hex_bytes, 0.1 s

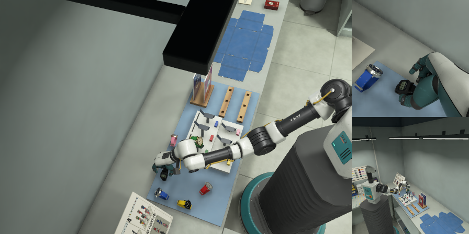R -147 1298 442, -6 97 -24, -97 -1 24, 33, tips 15 14 124, 15 80 125, 6 43 74, -10 40 66, -21 39 60. Base. Camera 1397, -6 87 49, 100 7 0

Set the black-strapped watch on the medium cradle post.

7E4802853809808811A7E800800800800800800800800800800800800800800800800800800
